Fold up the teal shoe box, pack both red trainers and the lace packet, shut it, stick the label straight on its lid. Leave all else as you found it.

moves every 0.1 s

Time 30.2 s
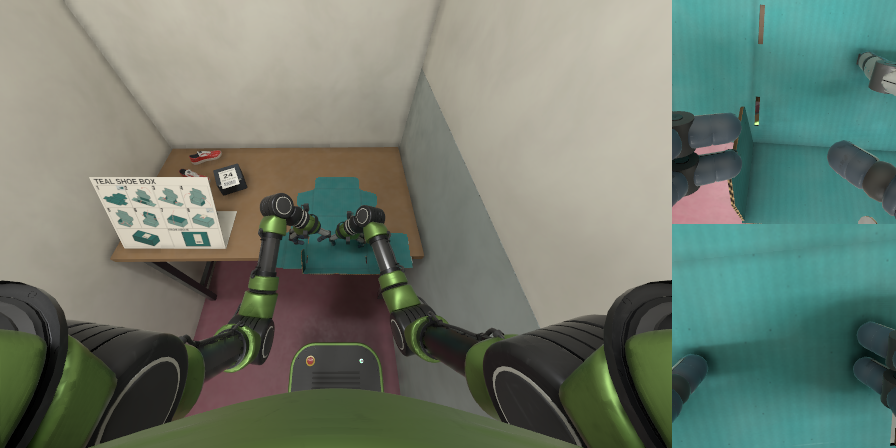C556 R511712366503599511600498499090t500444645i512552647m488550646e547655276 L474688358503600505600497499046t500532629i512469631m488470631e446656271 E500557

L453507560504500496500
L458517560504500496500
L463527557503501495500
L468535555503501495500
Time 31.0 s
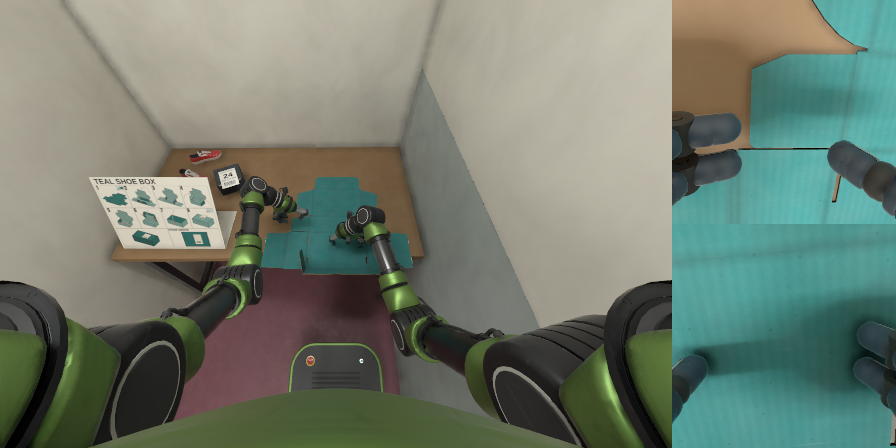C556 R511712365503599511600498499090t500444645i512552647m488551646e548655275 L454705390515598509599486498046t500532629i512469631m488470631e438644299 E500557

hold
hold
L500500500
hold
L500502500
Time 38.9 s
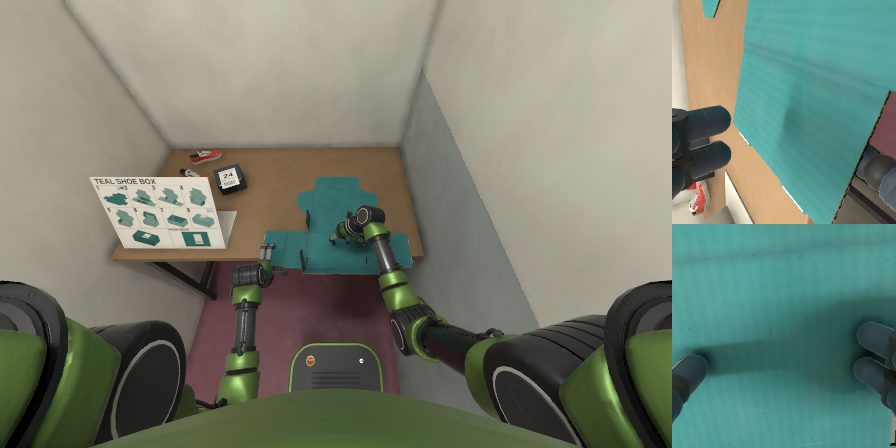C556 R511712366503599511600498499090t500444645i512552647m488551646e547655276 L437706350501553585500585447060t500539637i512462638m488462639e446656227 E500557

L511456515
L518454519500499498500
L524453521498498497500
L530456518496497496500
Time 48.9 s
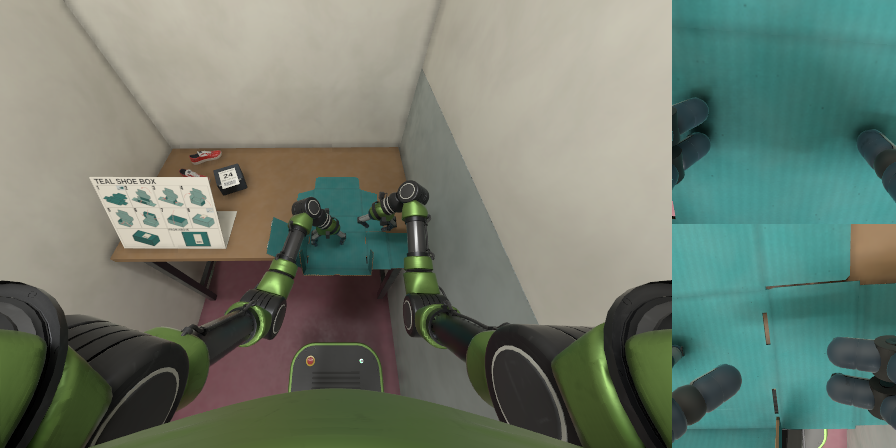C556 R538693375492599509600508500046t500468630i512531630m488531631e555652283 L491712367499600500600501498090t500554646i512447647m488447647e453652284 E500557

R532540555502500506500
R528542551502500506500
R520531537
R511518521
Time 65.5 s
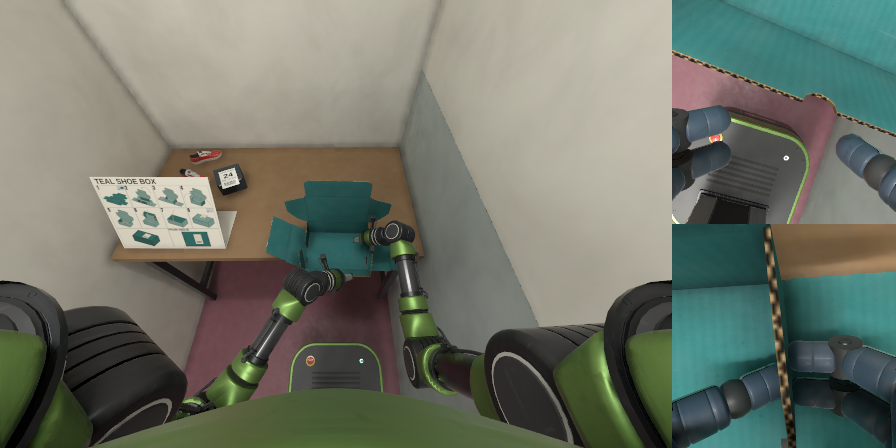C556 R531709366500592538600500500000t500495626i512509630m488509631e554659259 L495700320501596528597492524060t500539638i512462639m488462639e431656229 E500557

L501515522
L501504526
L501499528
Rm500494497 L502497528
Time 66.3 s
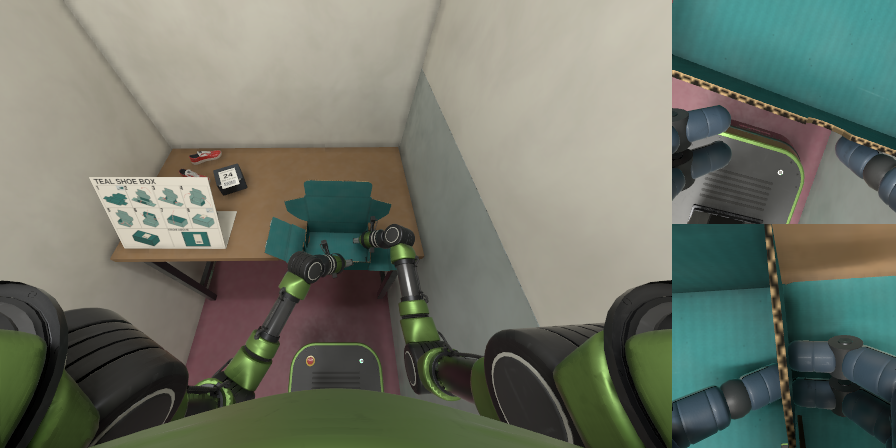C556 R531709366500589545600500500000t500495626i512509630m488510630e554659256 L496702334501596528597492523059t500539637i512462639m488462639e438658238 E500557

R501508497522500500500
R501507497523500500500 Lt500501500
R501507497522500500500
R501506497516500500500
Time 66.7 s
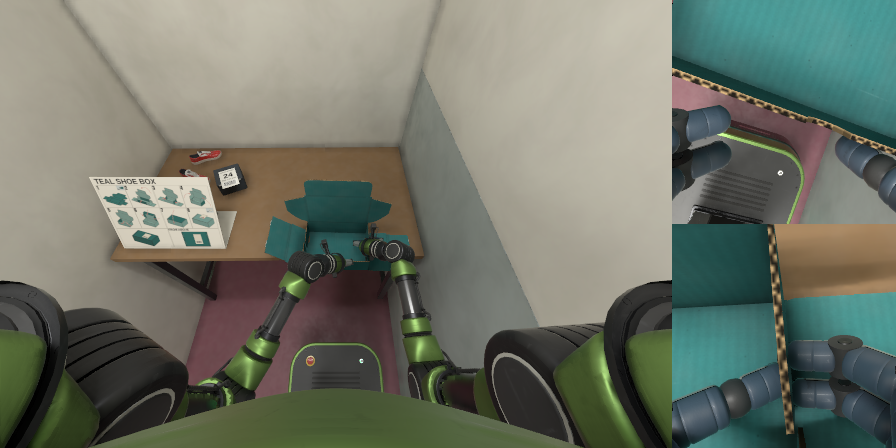C556 R531709367500576565600500500000t500494627i512509631m488509630e554659246 L496701334501596528597492523059t500539637i512462639m488462639e438658239 E500557

R501506497510500500500i500492495m500494499 L500499499
L499495490501501500500
L495490481502504502500
L484485479506515507500
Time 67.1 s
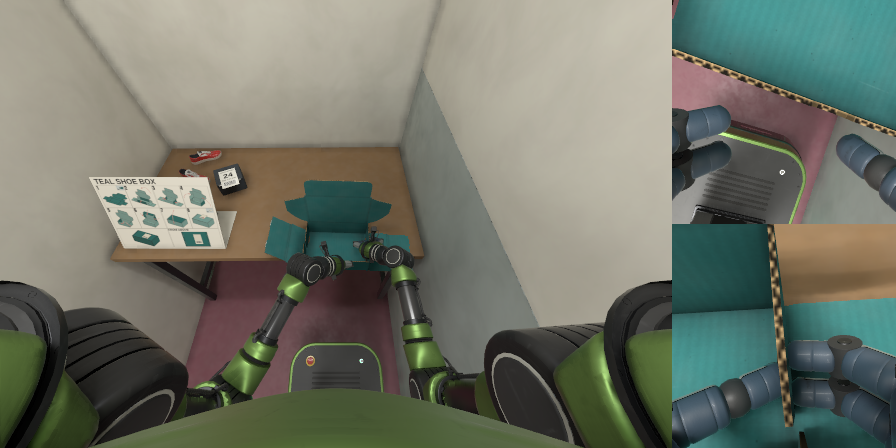C556 R531709366500573569600500500000t500494627i512509631m488509630e554659243 L495700331501596529597493521060t500539637i512462639m488462639e437658237 E500557

L472482482511526512500
L462480488515536516500
L457480492517541519500
L455481495517543521500
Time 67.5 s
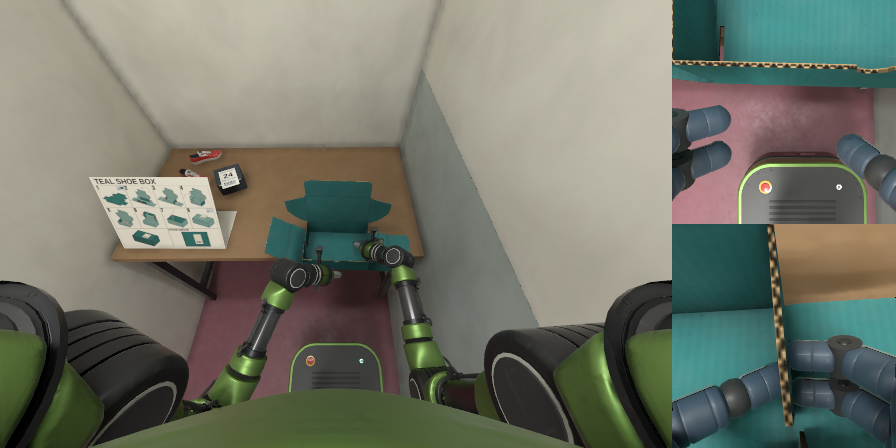C556 R531709367500573569600500500000t500494627i512509631m488509630e554659243 L484694328499590544599509485060t500539637i512462639m488462639e435657228 E500557

Rt500507496m500495499 L453483497517543523500
L451487500517542525500
L450491502517540528500
L448497505518538531500
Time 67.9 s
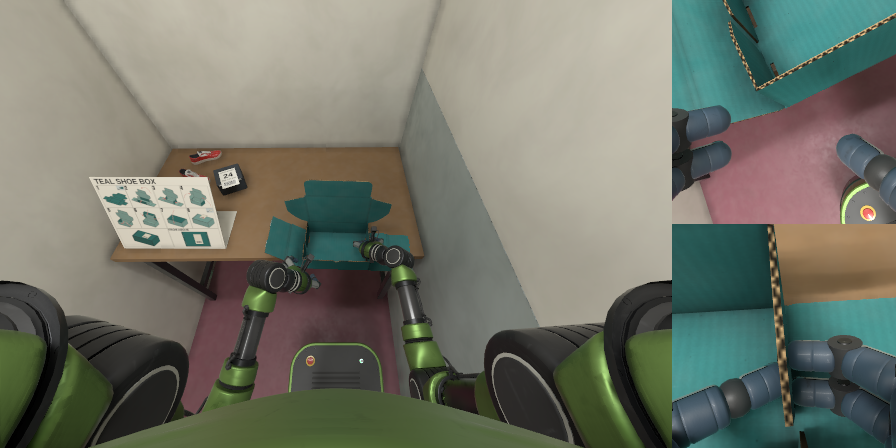C556 R531709367500573569600500500000t500494627i512509631m488509631e554659243 L471690328500581558581534453060t500539637i512462639m488462639e437655222 E500557

L447500507518536533500
L445504509518534534500
L444504510519534535500
L443505510519533535500
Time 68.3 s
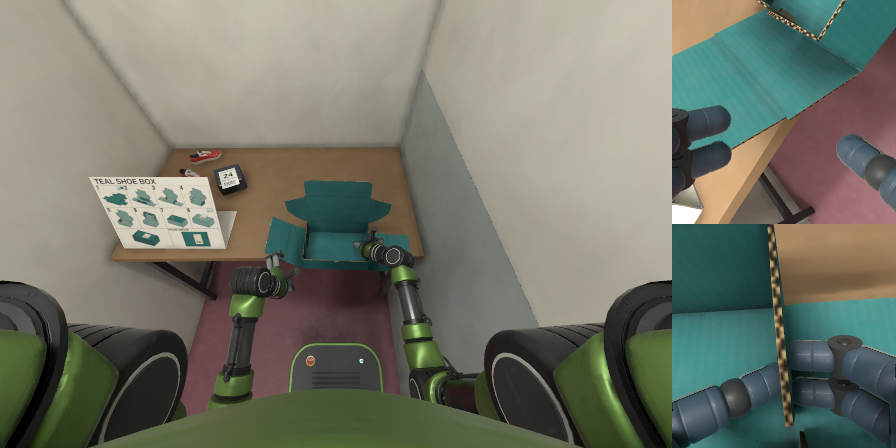C556 R531709367500573569600500500000t500494627i512509631m488509631e554659243 L454690331500567574542567439060t500539637i512462639m488462639e442653216 E500557

L446505510518532534500
L460504507513523526500
hold
L490501501504505508500
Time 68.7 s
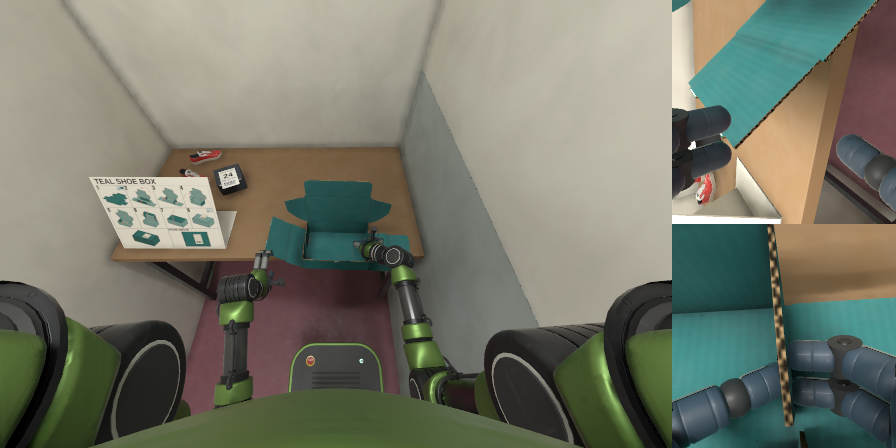C556 R531709367500573569600500500000t500494627i512509631m488509631e554659243 L441691334505555583503583445060t500539637i512462639m488462639e448652212 E500557

hold
hold
Rm500496500
L500500503
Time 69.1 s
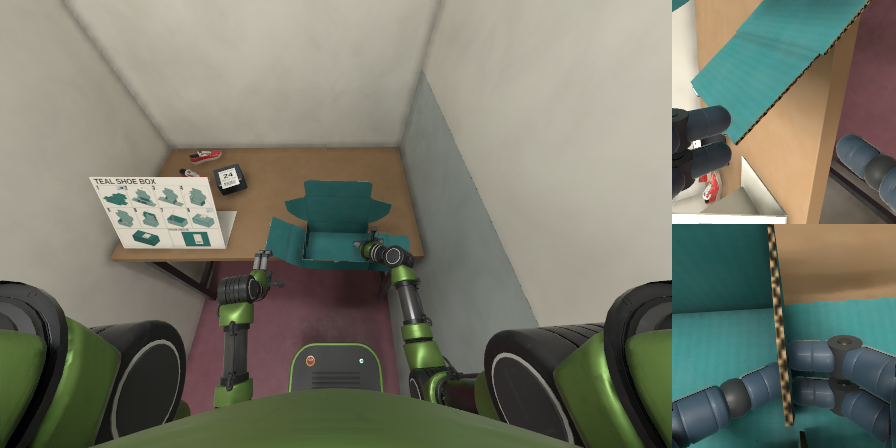C556 R531709367500573569600500500000t500494627i512509631m488510631e554659243 L440691334504554584500584446060t500539637i512462639m488462639e448651211 E500557

L501501517
L501501533500499500500
L503500544
L505497548
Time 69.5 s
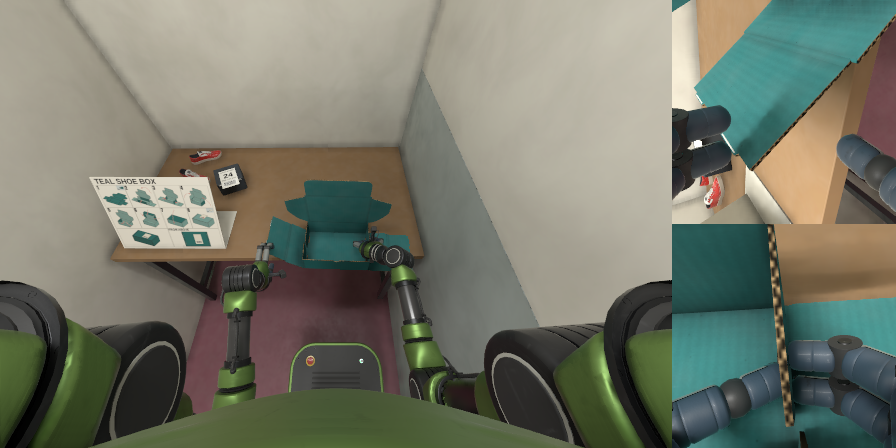C556 R531709367500573569600500500000t500494627i512509631m488510632e554659243 L440691343503554584501584446060t500539637i512462639m488462639e447654219 E500557

L508494546
L511490542
L516484534499499499500
L522479525497498498500
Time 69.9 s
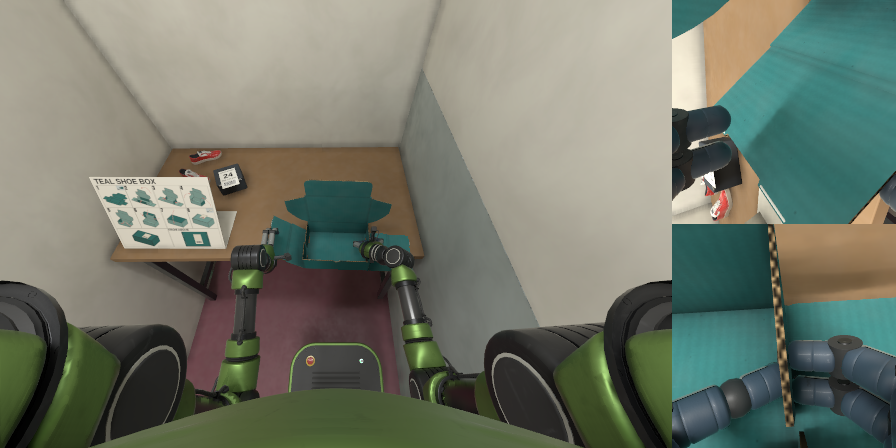C556 R531709367500573569600500500000t500495627i512509631m488510632e555659243 L443689355503554584501584446060t500539637i512462639m488462639e444658233 E500557

L527475518496498497500
L530474512496497497500
L532476508495497496500
L533479506495496494500
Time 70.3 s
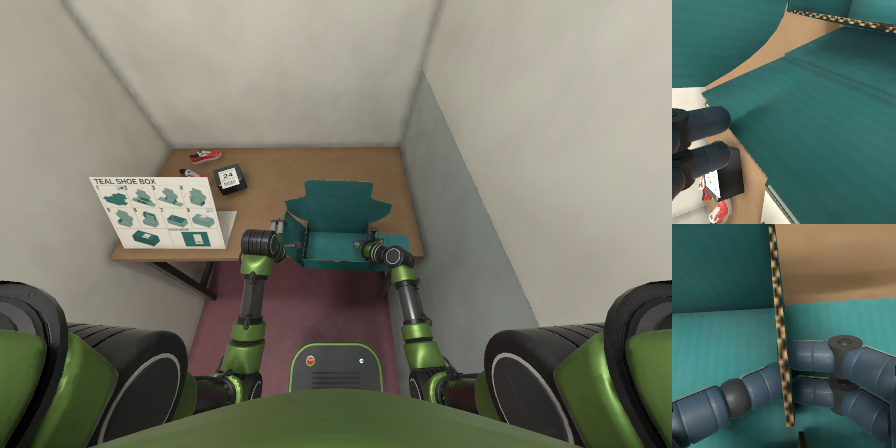C556 R531709367500573569600500500000t500495627i512509631m488510632e554659243 L453681360502558581506581442060t500540637i512462639m488462639e443659242 E500557

L536483506493493491500t500499500
L539488506490490487500
Ri500491494m500495498 L538494506488485482500
L533500506486480477500
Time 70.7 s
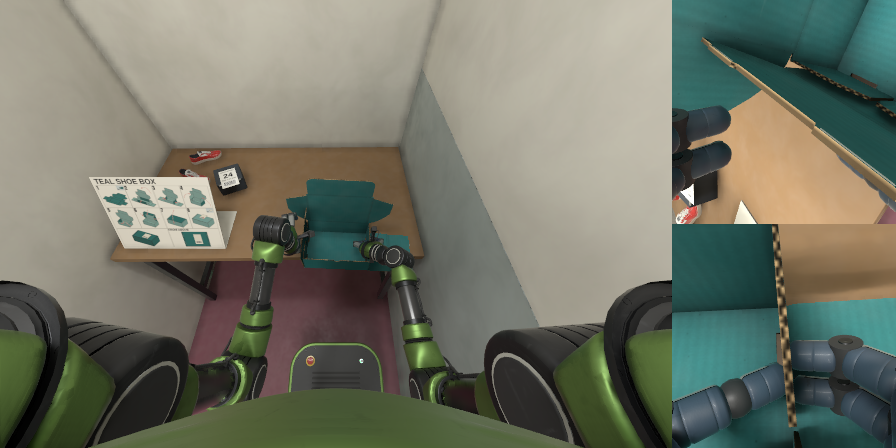C556 R531710367500573569600500500000t500495626i512510631m488510632e554659243 L464678362502566575524573436060t500539637i512462639m488462639e444659251 E500557

L523506506483474473500
L514510507480469471500
L507515507477464467500
L504518507475461465500t500503501
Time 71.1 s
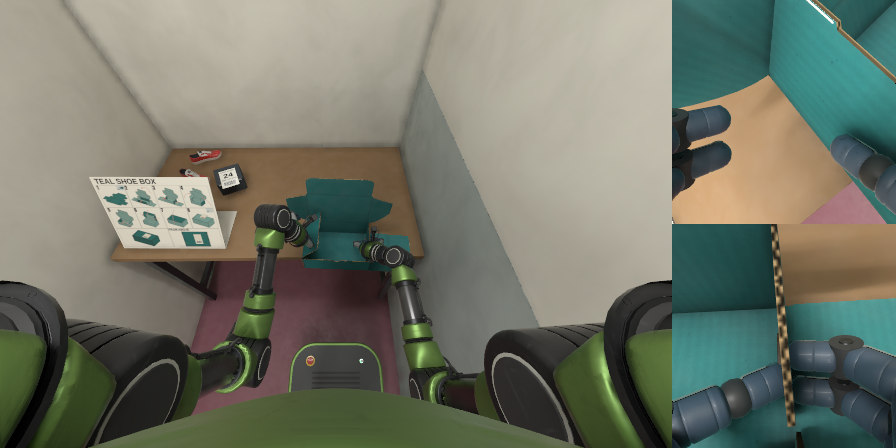C556 R531709367500573569600500500000t500495626i512510631m488510632e555659243 L469681364502580560564545438056t500536637i512462639m488462639e446658260 E500557

L503518505478464466500t500504501
L502516502481468470500t500505501
L501514501485472473500t500505501
L501515500487473474500t500506501
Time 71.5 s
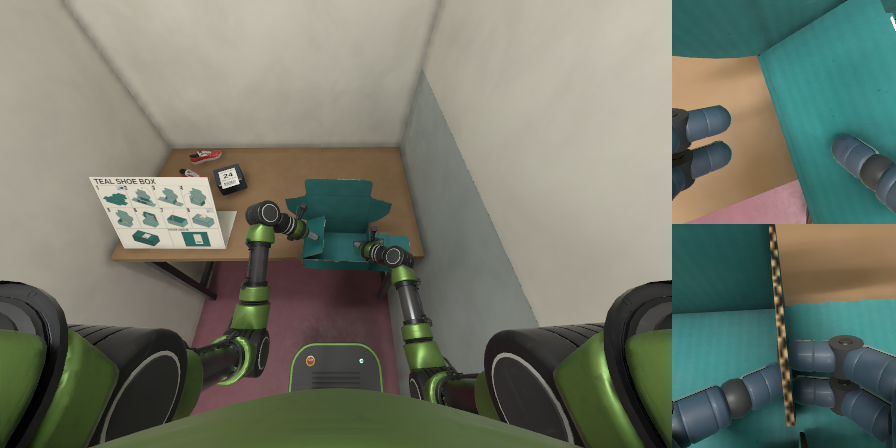C556 R531709367500573569600500500000t500495626i512510631m488510632e555659243 L469686364512589545591508460058t500537637i512462639m488462639e444658264 E500557

L503518499487470470500t500506501
L506520499486467467500
L508519501488472470500t500505501
L510516503492481478500
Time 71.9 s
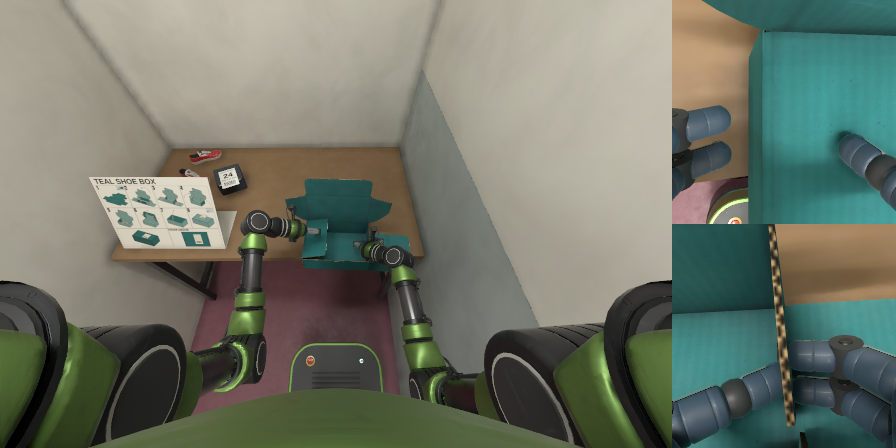C556 R531709367500573569600500500000t500495626i512510631m488510632e555659243 L472691365528588538596473491062t500541638i512462639m488462639e443658260 E500557

L511513505497490489500
L511511506500496499500t500501500
L509510505501498507500
L508511503501499513500t500499500
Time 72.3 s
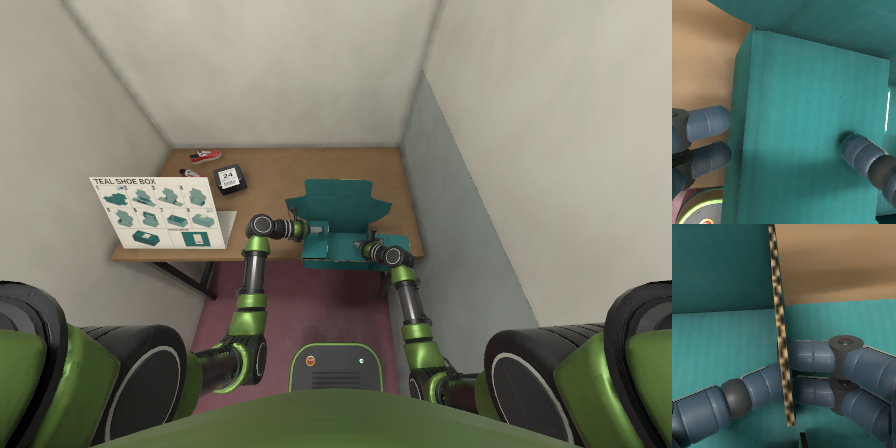C556 R531709367500573569600500500000t500495626i512509631m488510632e554659243 L475695366528588538596471497063t500542638i512462639m488462639e443658260 E500557

L506513501501500516500
L504516500501500515500t500498500
L502519500500500509500
L500521499500500503500t500498500
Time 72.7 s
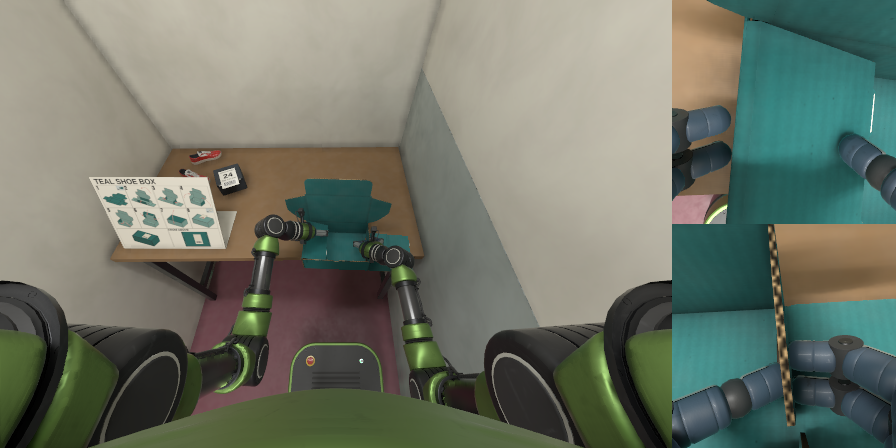C556 R531709367500573569600500500000t500495626i512509631m488510632e554659243 L475700367516591539599484497061t500541638i512462639m488462639e444658260 E500557

L499517499
L499510499500500499500t500498500
hold
hold
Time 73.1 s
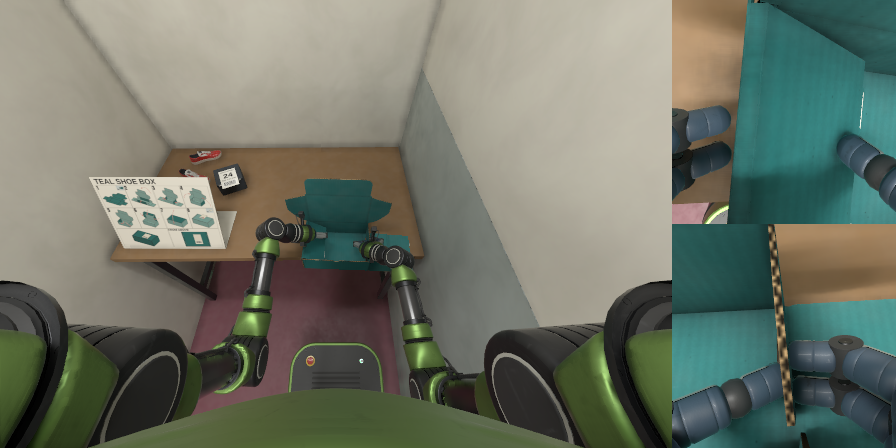C556 R531709367500573569600500500000t500495626i512509631m488510632e554659243 L475703366517591538598483497060t500539638i512462639m488462639e444658260 E500557

hold
hold
L500504501501500503500i500505493m500505493
L499508502501500506500
L498512502501500509500i500505493m500505493
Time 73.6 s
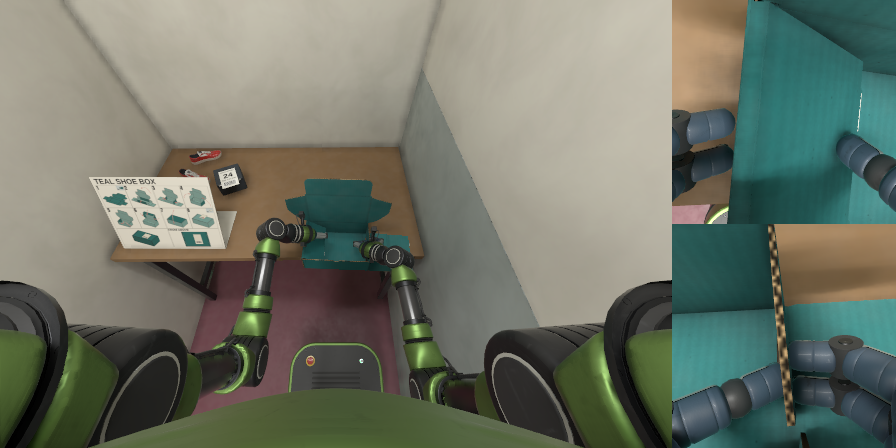C556 R531709367500573569600500500000t500495626i512509631m488510632e554659243 L475704367515591539599485497056t500539638i512466634m488466634e444658260 E500557

L497513502500500511500i500504497m500499501
L496512501500500511500i500505499
L495510501500500511500
L495508500i500505500
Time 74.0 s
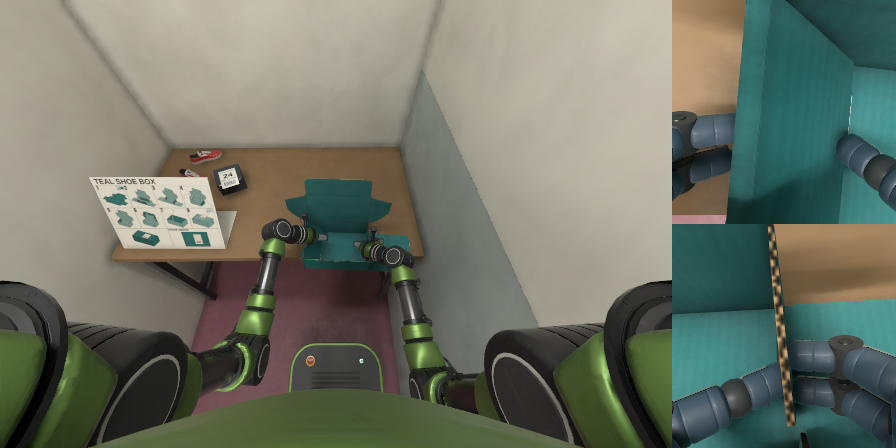C556 R531709367500573569600500500000t500495626i512509631m488510632e554659243 L474707367506592539600494497054t500539638i512470631m488465634e445658260 E500557

L495507500500500505500i500505500
L494507500i500505500
L494506500i500505500
L494505500i500505500
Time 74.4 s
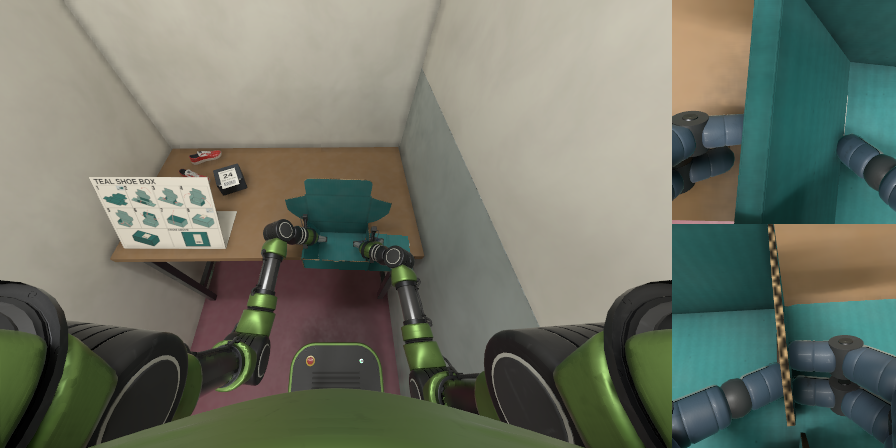C556 R531709367500573569600500500000t500495626i512509631m488510632e554659243 L472710368501592539600500496051t500539638i512477631m488465635e445658261 E500557

L494504499i500505500
L495504499i500505500
L495503499i500505500
L495503500i500505500
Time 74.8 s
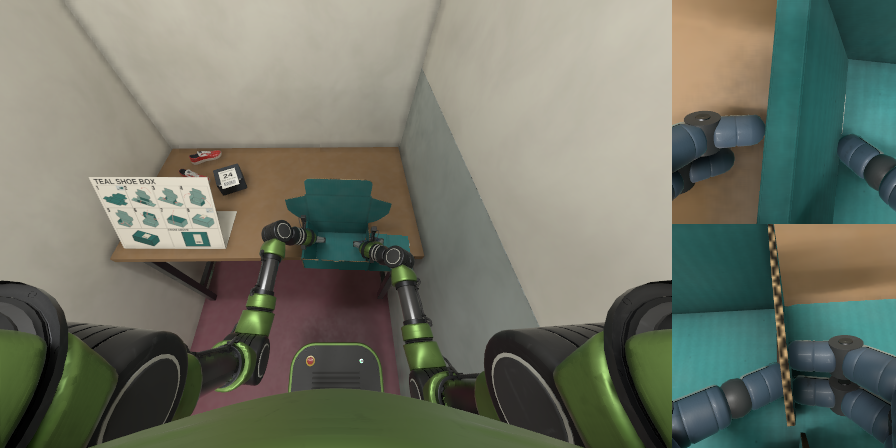C556 R531709367500573569600500500000t500495626i512509631m488510632e554659243 L470711367501592539600500496049t500539638i512482631m488465635e445658260 E500557

L495502500i500505500
Li500505500
Li500505500
Li500505500
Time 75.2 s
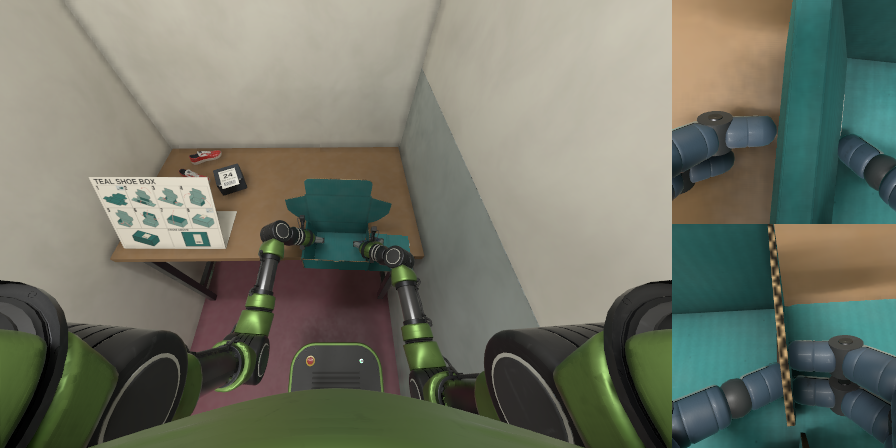C556 R531709367500573569600500500000t500495626i512509631m488510632e554659243 L469711368501592539600500496046t500539638i512488631m488465635e444658261 E500557

Li500505500
Li500503500
Lt500490498i500504497m500507499
Lt500480495i500509494m500513497
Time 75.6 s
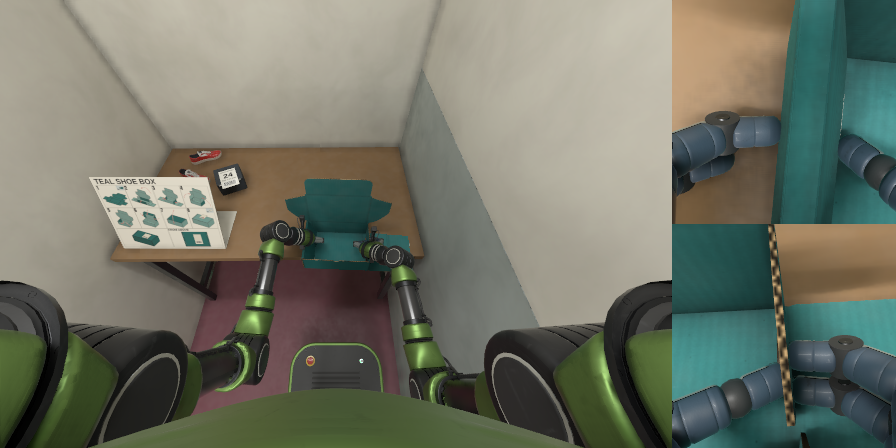C556 R531709367500573569600500500000t500495626i512509631m488510632e554659243 L469711368501592539600500496043t500538638i512491631m488466635e444658261 E500557

Lt500474490i500513491m500517494
Rt500505497m500494498 Lt500481493m500512496
Lt500484486i500521491m500515492
Lt500488489i500521491m500515493
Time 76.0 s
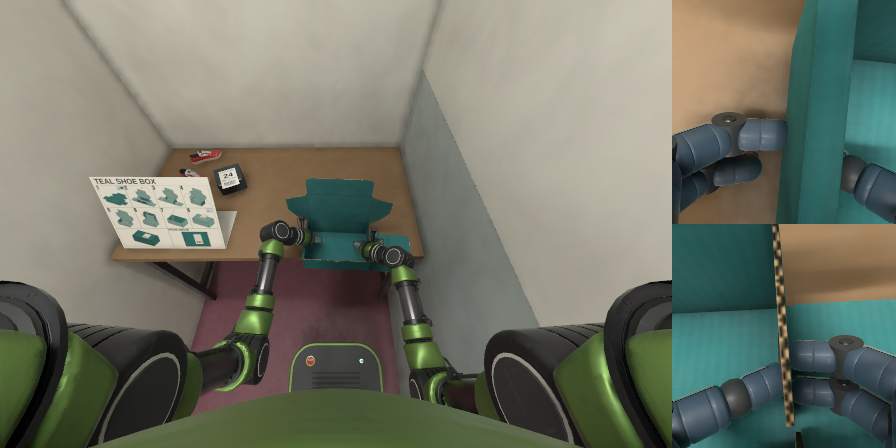C556 R531709366500573569600500500000t500495626i512510631m488509632e555659242 L469712368501592539600500497011t500517630i512495628m488483629e445658260 E500557

Lt500490491m500512495
Lt500491494i500520488m500506499
Li500520487
L503499499501501500500t500491495i500521486
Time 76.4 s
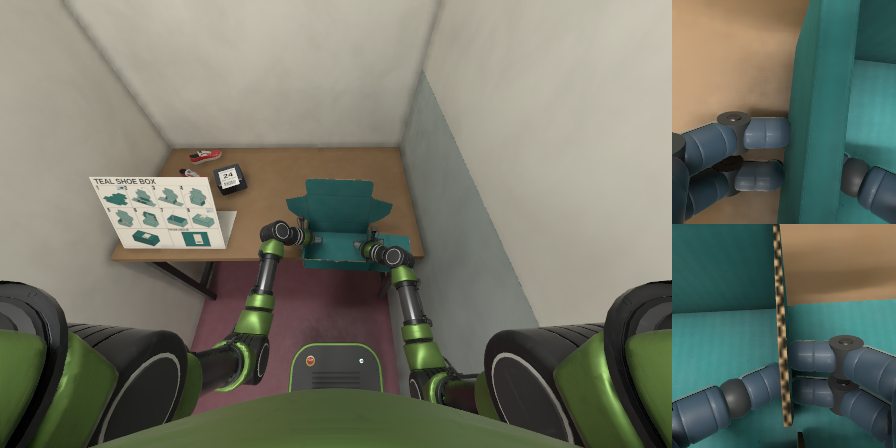C556 R531709366500573569600500499000t500494627i512510631m488509632e555659242 L469712368501592539600500497005t500517628i512496630m488494625e445658260 E500557

L503499499503500501500
L503500499504500502500
Lt500491495i500521484
hold
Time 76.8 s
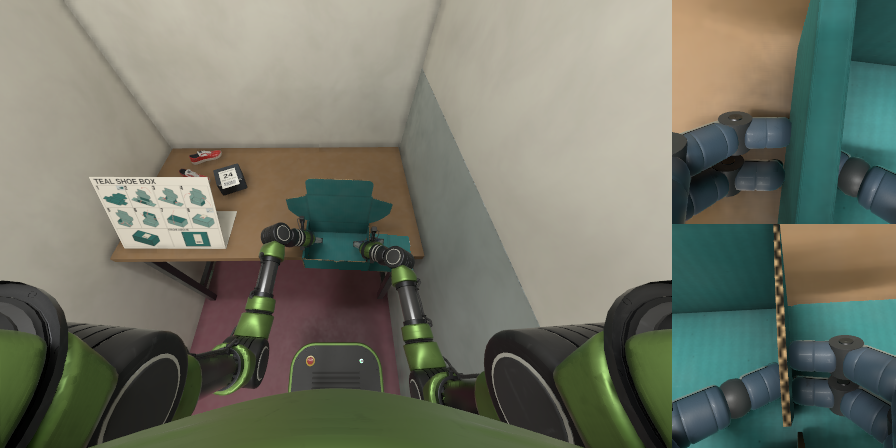C556 R531709366500573569600500499000t500494627i512510631m488509632e555659242 L469712368499591542600502498005t500517628i512497631m488494625e445658259 E500557

hold
Lt500492496i500521482
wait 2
L503505499t500494498i500519484m500499501
L503512499t500497500i500518486m500497502
L503517499t500498500i500517487m500496503
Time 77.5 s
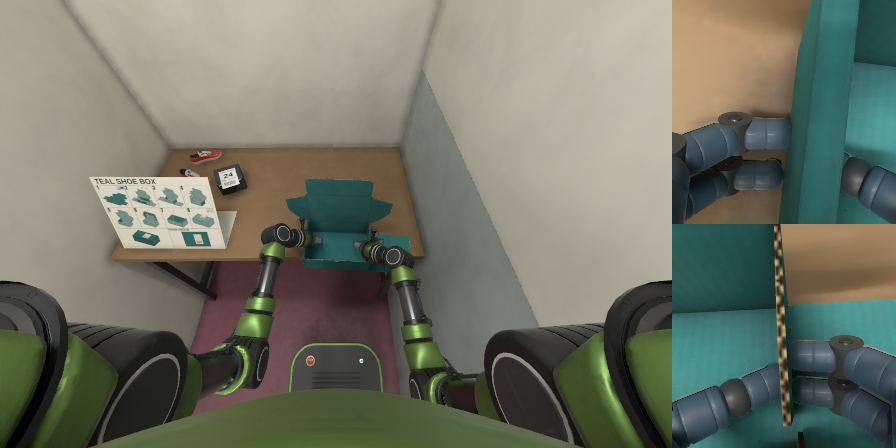C556 R531710367500573569600500499000t500494627i512510631m488509632e555659243 L469712369499590543600502498006t500518629i512497629m488492626e445659259 E500557

L503521498t500499500i500515489m500495502
L504519498i500513492
Lt500494496i500508499m500497501
Lt500495496
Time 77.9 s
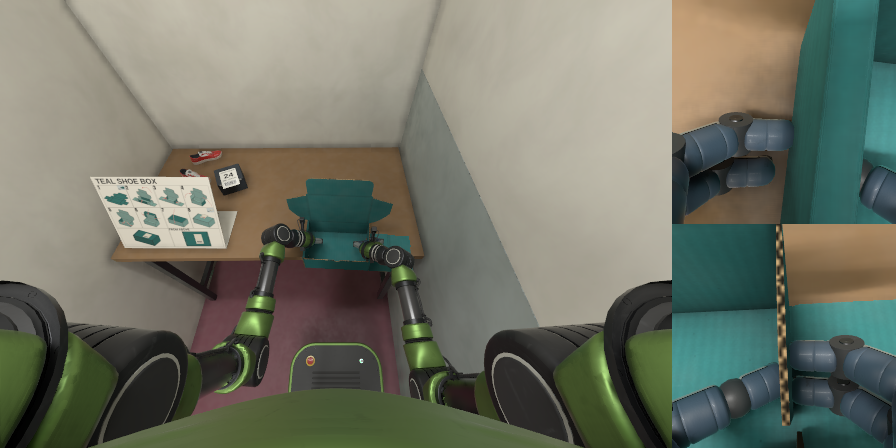C556 R531710367500573569600500499000t500494627i512510631m488509632e555659244 L469714369500591542600501498009t500519629i512497629m488488628e445658261 E500557

Li500508499m500498501
Lt500497498
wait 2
Lt500499499i500504498
Lt500499500i500501500
Lt500501500i500499500
hold
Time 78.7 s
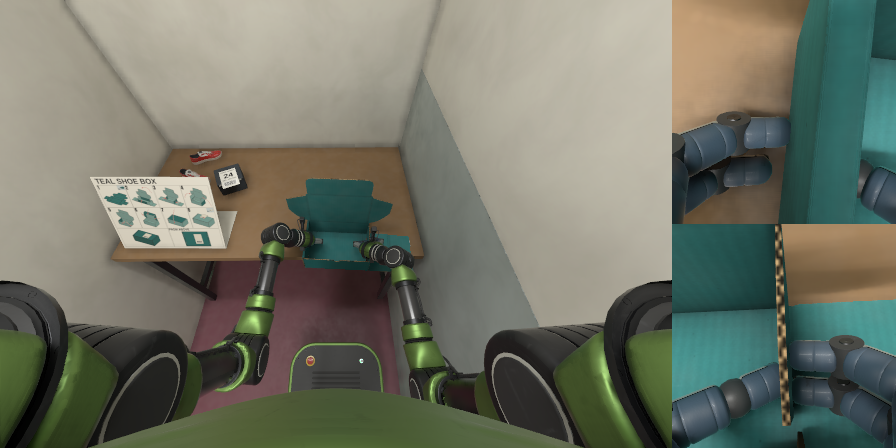C556 R531709367500573569600500499000t500494627i512510631m488509632e555659244 L469714369501591541600500497010t500519628i512496631m488487629e445658262 E500557

hold
hold
hold
Lt500502501m500502502
hold
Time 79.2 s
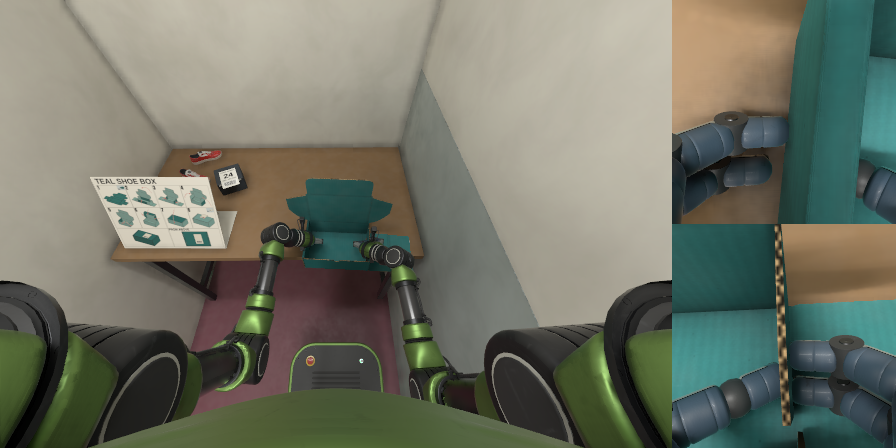C556 R531709367500573569600500499000t500494627i512510631m488509632e555659244 L469714369502592540600500496012t500520628i512495631m488487629e445658262 E500557

Lm500503501
Lm500504501
Lm500505500
Lm500505500
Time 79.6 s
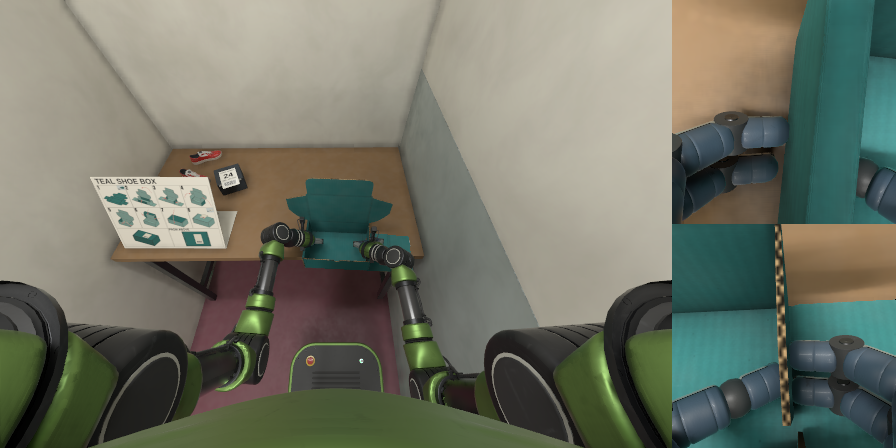C556 R531709367500573569600500499000t500494627i512510631m488509632e555659244 L469714369502592540600500496012t500522629i512495631m488491631e445658262 E500557

Lm500505500
Lt500497499i500504498m500501499
Lt500493497i500507496m500503497
Lt500490495i500509495m500505496
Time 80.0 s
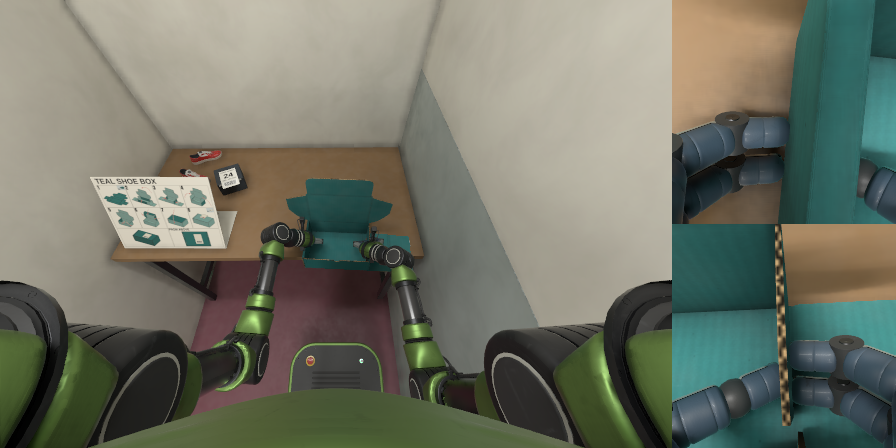C556 R531709367500573569600500499000t500494627i512510631m488509632e555659244 L469714369502592540600500496009t500521628i512495631m488494630e445658262 E500557

Li500508495
Lt500492496i500509495m500506497
L502510499
L502503499
L502499499
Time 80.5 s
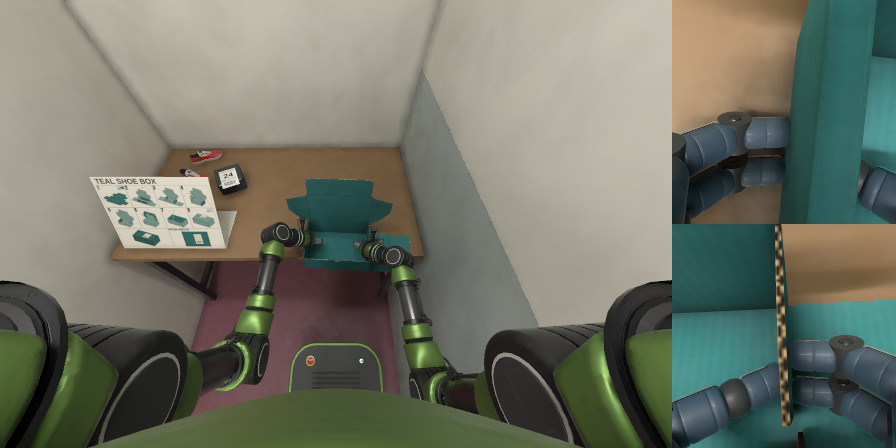C556 R531709367500573569600500499000t500494627i512510631m488509632e555659243 L469714368501592540600500496004t500518627i512496631m488496629e445658261 E500557

hold
Li500510494
hold
L503500499
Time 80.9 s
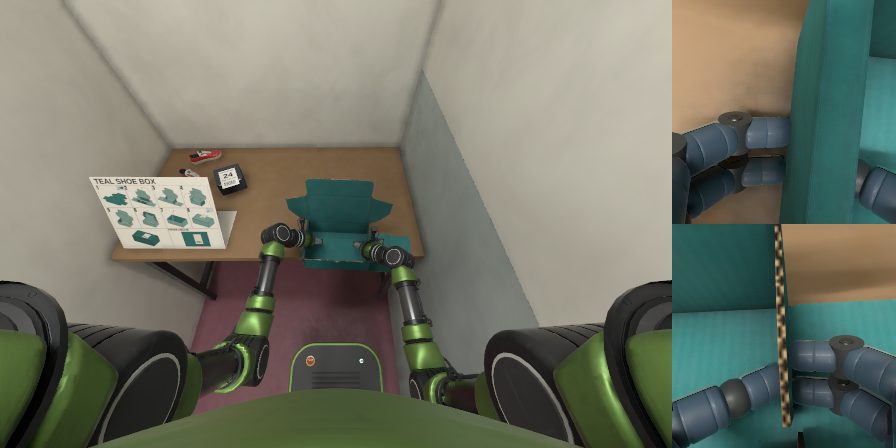C556 R531709366500573569600500499000t500494627i512510631m488509632e555659242 L469714368501591541600501497004t500518628i512497631m488496629e445658260 E500557

hold
hold
Rt500503499i500495497m500498499 Lt500496498i500505497m500503498
Rt500501500i500499500m500499500 Lt500501500i500501500m500501500
Rt500498500i500501500m500501500 Lt500502500i500499500m500498500
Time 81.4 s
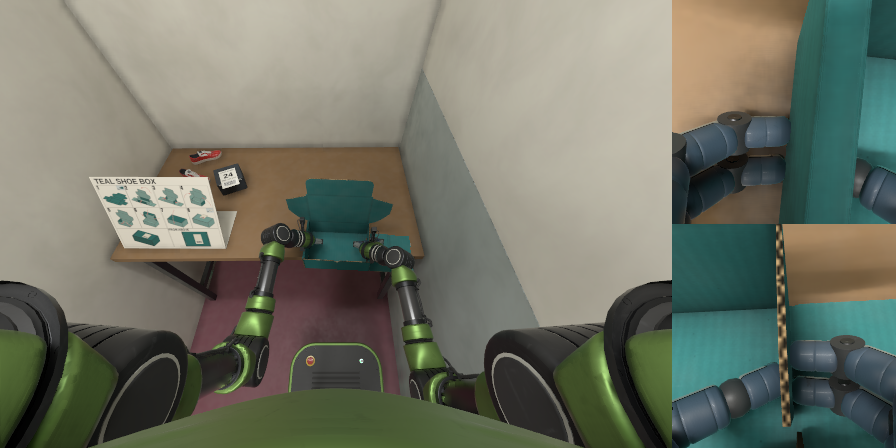C556 R531709366500573569600500499000t500494627i512510631m488510632e555659242 L469714368501591541600501497005t500518628i512496632m488495630e445658260 E500557

Rt500497500i500503500m500503500 Lt500503500i500497500m500497500
Rt500496500i500504500m500504500 Lt500503500i500496499m500496499
Rt500491501i500508500m500509500 Lt500506500i500490499m500490500
Rt500483502i500515500m500515499 Lt500507501i500486499m500489501
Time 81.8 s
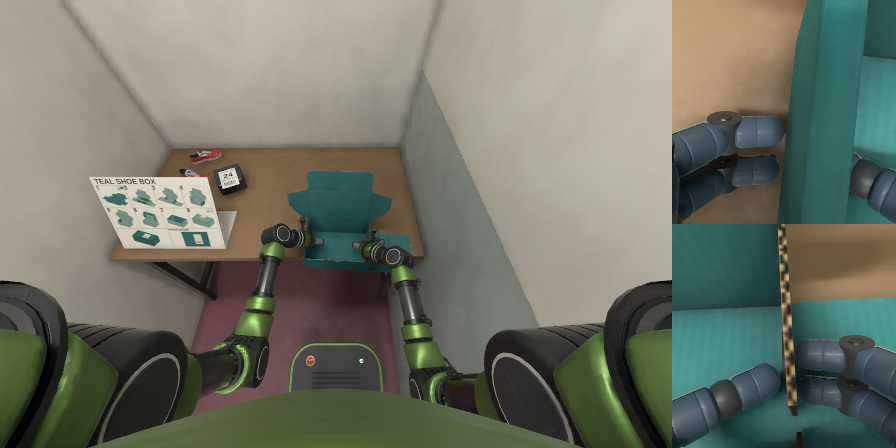C556 R531710366500573568600500500012t500487628i512516631m488516632e555659243 L469713368501591542600501497018t500524628i512489631m488489630e445658259 E500557

Rt500476505i500521505m500521502 Lt500507501i500489499
Rt500478509i500519507m500520507 Lt500505501m500495501
Rt500485508i500513507 Li500498500
Rt500492505
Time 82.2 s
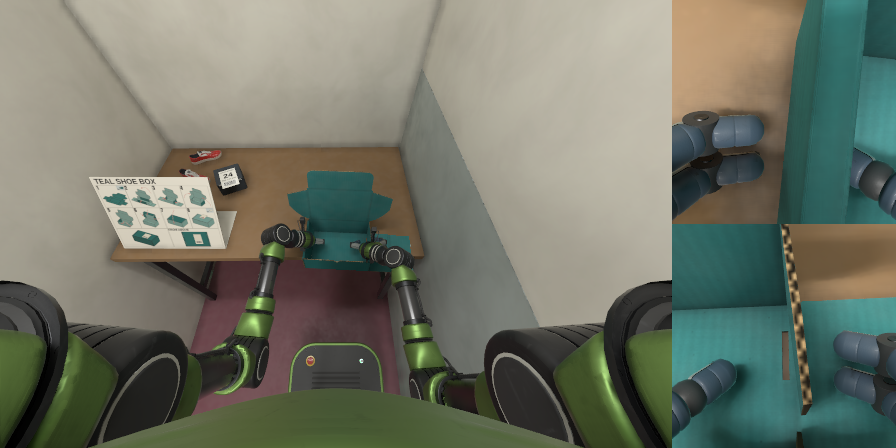C556 R531710366500573568600500500055t500464636i512536637m488536637e555659243 L469713368501591542600501497032t500530629i512481631m488482631e445658259 E500557

Lm500499500
Lt500499501
Lt500498501
hold
Lt500497500
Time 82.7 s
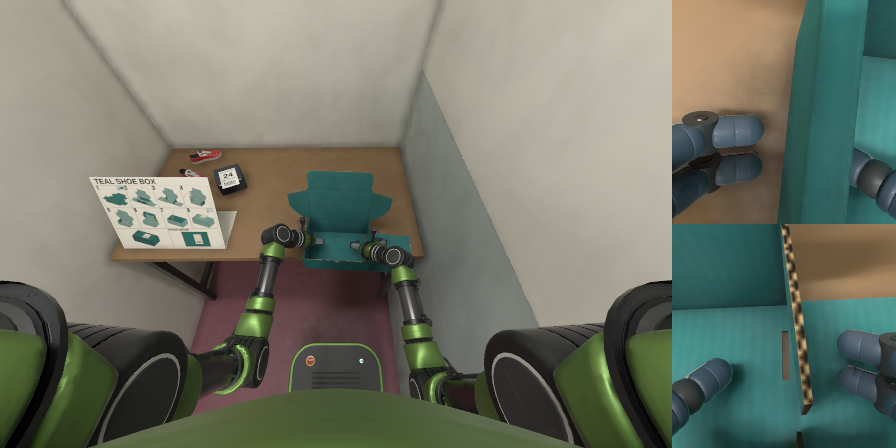C556 R531710366500573568600500500060t500461637i512538639m488538639e555659243 L469713368501591542600501497031t500530630i512481631m488481631e445658259 E500557

hold
Lt500498499
Lt500498499
hold
hold
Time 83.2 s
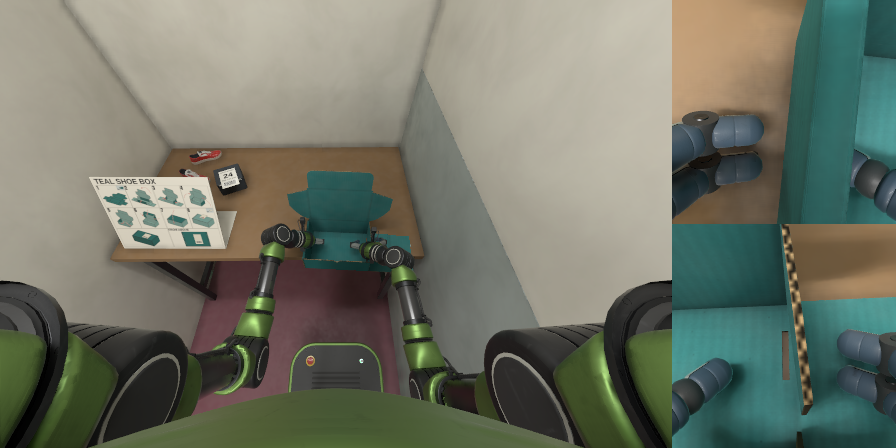C556 R531710366500573568600500500060t500461637i512538639m488538639e555659243 L469713368501591542600501497029t500528630i512481631m488481631e445658259 E500557

hold
Lt500498499
hold
hold
hold
hold
hold
hold
hold
hold
hold
hold
hold
hold
hold
Lt500499500
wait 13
L502498500
L504492501501500502500
R501493499 L505483501501501502500t500500499
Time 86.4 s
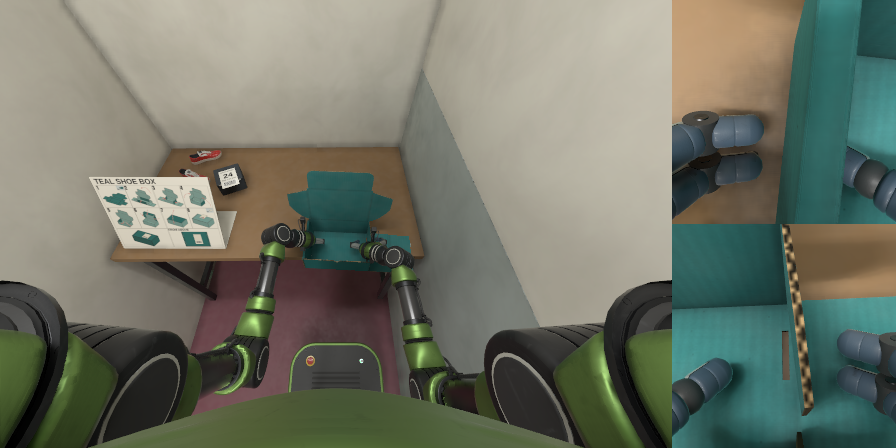C556 R531710366500573568600500500060t500461637i512538639m488538639e554659243 L470713368500591542600502496029t500527630i512481631m488481631e445658259 E500557

R500475499 L504474501
R500457499 L502464500
R500444498 L501456500t500498499i500502499m500502499
R506444494499496497500 L500450499t500491497i500507497m500507497
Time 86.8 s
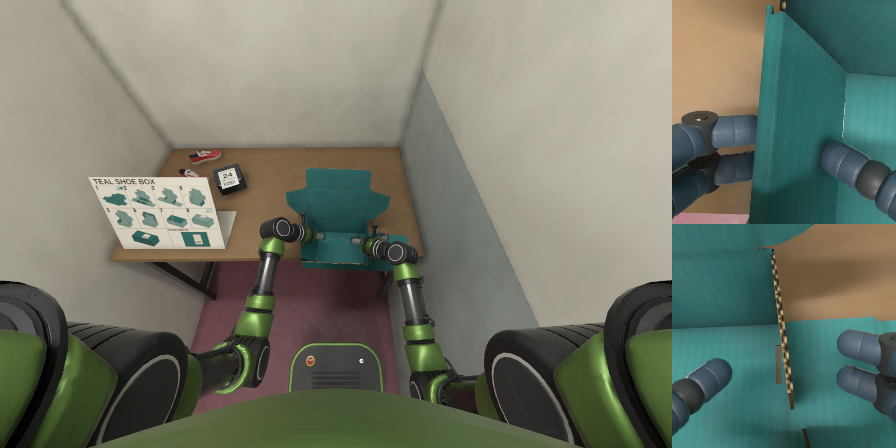C556 R531698366500572569600500500060t500461637i512538639m488538639e554659241 L470702368499591542600503496029t500528629i512481631m488481631e445658259 E500557

R515451487495491492500 L500446499t500485493i500511494m500511494
R529462476491482484500 L510453495496500500500t500484492i500512494m500512494
R543473465487472475500 L528466488490500499500t500490495i500506497m500507497
R553488456489465467500 L545485481484500499500t500505506i500492504m500491504
